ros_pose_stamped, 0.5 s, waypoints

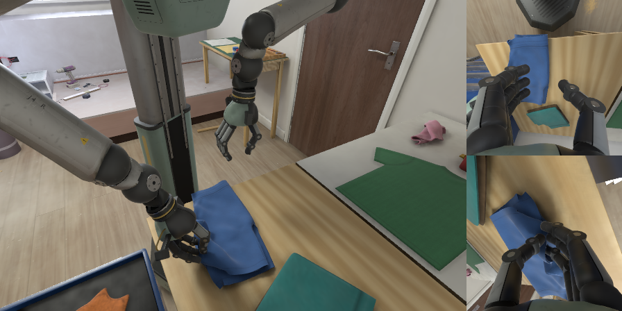R 356 -362 48, 35 21 -91, -77 -49 -41, 0, tips 0 -7 147, 23 3 147, 0 11 148, -23 1 147. L 311 -119 182, -1 -14 -99, 61 79 -12, 47, tips 0 33 145, 23 -32 147, 0 -32 147, -23 -32 147. Base. Camera 624 -618 594, -44 67 -59, 84 55 0
right_pose: {position: {x: 0.3559, y: -0.3615, z: 0.0479}, orientation: {x: -0.857, y: 0.471, z: -0.104, w: 0.180}}
right_gripper: {position: 0.0003}
right_thumb: {thumb_x: 0.0000, thumb_y: -0.0074, thumb_z: 0.1466}
right_index: {index_x: 0.0230, index_y: 0.0034, index_z: 0.1466}
right_middle: {middle_x: 0.0000, middle_y: 0.0105, middle_z: 0.1481}
right_ring: {ring_x: -0.0230, ring_y: 0.0010, ring_z: 0.1470}
left_pose: {position: {x: 0.3112, y: -0.1186, z: 0.1816}, orientation: {x: 0.320, y: 0.945, z: -0.069, w: 0.016}}
left_gripper: {position: 0.0475}
left_thumb: {thumb_x: 0.0000, thumb_y: 0.0333, thumb_z: 0.1450}
left_index: {index_x: 0.0230, index_y: -0.0318, index_z: 0.1467}
left_middle: {middle_x: 0.0000, middle_y: -0.0319, middle_z: 0.1471}
left_ring: {ring_x: -0.0230, ring_y: -0.0318, ring_z: 0.1468}
base: {forward: 0.0000, left: 0.0000, turn_left: 0.000}

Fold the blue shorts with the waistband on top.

right_pose: {position: {x: 0.3612, y: -0.3559, z: 0.0582}, orientation: {x: -0.866, y: 0.455, z: -0.126, w: 0.163}}
right_gripper: {position: 0.0000}
right_thumb: {thumb_x: 0.0000, thumb_y: 0.0073, thumb_z: 0.1401}
right_index: {index_x: 0.0230, index_y: 0.0001, index_z: 0.1453}
right_middle: {middle_x: 0.0000, middle_y: 0.0023, middle_z: 0.1449}
right_ring: {ring_x: -0.0230, ring_y: -0.0036, ring_z: 0.1448}
left_pose: {position: {x: 0.3113, y: -0.1185, z: 0.1816}, orientation: {x: 0.320, y: 0.945, z: -0.069, w: 0.016}}
left_gripper: {position: 0.0477}
left_thumb: {thumb_x: 0.0000, thumb_y: 0.0334, thumb_z: 0.1449}
left_index: {index_x: 0.0230, index_y: -0.0319, index_z: 0.1467}
left_middle: {middle_x: 0.0000, middle_y: -0.0320, middle_z: 0.1470}
left_ring: {ring_x: -0.0230, ring_y: -0.0319, ring_z: 0.1467}
base: {forward: -0.0001, left: 0.0001, turn_left: 0.000}
